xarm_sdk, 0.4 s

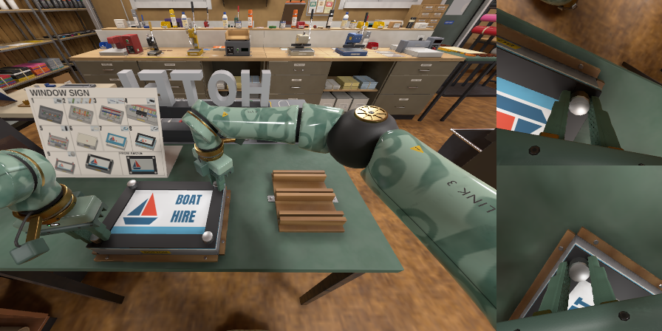R 502 95 65, 1 0 -100, -68 -73 0, 24. L 343 356 65, 1 2 -100, -20 98 1, 24. Base. Head 0 44. Camera 179 1 454, 72 0 -70, 0 -100 0
right.set_servo_cartesian([502.2, 94.6, 65.0, -179.7, -0.5, -42.9])
right.set_gripper_position(183)
left.set_servo_cartesian([342.9, 356.0, 65.4, 179.2, 0.8, -168.8])
left.set_gripper_position(183)
base.move(0.0, 0.0, 0.0)
head.move(0.1, 44.0)

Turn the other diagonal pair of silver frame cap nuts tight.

right.set_servo_cartesian([502.4, 94.5, 64.4, -179.8, 0.0, -67.7])
right.set_gripper_position(115)
left.set_servo_cartesian([343.7, 356.1, 64.9, 179.1, 0.5, -193.9])
left.set_gripper_position(115)
